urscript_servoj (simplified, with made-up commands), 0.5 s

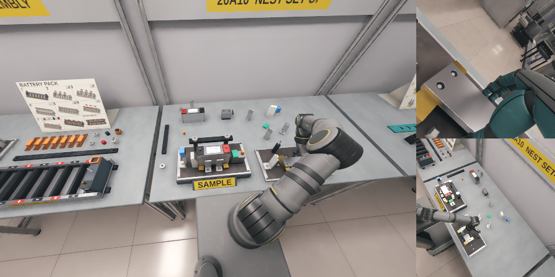R joints 62 51 27 80 138 -89 -23, 307 -341 52, 0 0 -100, -100 0 0, 64, tips 13 1 105, 18 78 106, 4 78 105. Torso joints 576. Base. Head -6 53. Camera 14 150 691, 60 -6 -80, -10 -100 0
servoj([1.0750, 0.8815, 0.4773, 1.3990, 2.4137, -1.5544, -0.4010])
rq_move(51)
set_thumb([0.013, 0.001, 0.105])
set_index([0.018, 0.078, 0.106])
set_middle([0.004, 0.078, 0.105])
set_torso([0.576])
set_base([0.000, 0.000, 0.0000])
set_head([-0.0986, 0.9201])

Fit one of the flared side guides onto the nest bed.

servoj([1.0926, 0.7360, 0.5120, 1.3593, 2.4612, -1.7080, -0.4882])
rq_move(57)
set_thumb([0.013, 0.002, 0.104])
set_index([0.017, 0.077, 0.105])
